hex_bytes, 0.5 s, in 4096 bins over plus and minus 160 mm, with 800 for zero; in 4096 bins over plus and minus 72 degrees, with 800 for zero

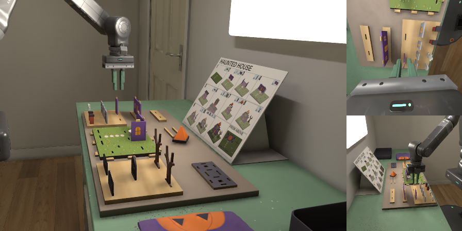R -203 225 1226, 0 100 0, -89 0 -45, 16. Base. Camera 366, 1 26 97, 100 -4 0

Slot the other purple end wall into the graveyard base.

6A07EBA0A8008028CEDBD800800800
